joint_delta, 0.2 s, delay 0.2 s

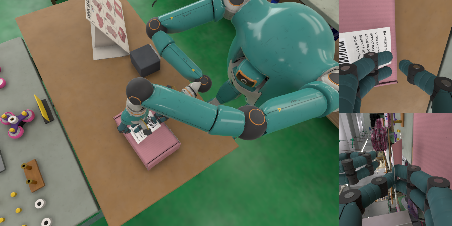R joints 85 42 -83 125 -12 -96 -82, 548 -38 947, 98 8 -19, -19 -1 -98, 0, tips 0 -7 145, 12 4 146, -12 4 146. L joints 116 21 -70 46 -97 88 50, 645 -35 985, 21 -3 -98, 98 0 21, 8, tips 0 13 145, 12 -12 146, -12 -12 146. Torso joints 431. Base. Camera 695 228 1678, -26 -32 -91, -85 53 5

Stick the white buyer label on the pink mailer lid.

R502507538499613521480500t500527483i500477486m500474484 L481505493528492486518501t500501500i500499500m500500500 B500500500
